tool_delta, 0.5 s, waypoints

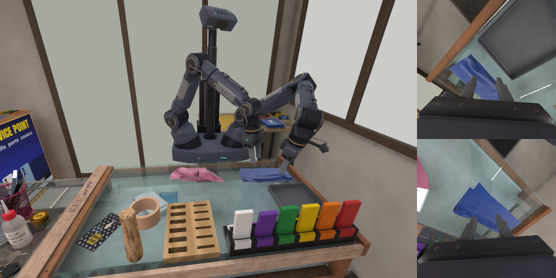R 213 405 735, 20 98 -8, 63 -6 78, 44. L 311 406 659, -12 98 18, -63 6 -78, 44. Base. Camera 1405, 1 40 92, 100 -2 0

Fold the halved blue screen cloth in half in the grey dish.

R489531531524485561500 L470513532510490564500 B500500500
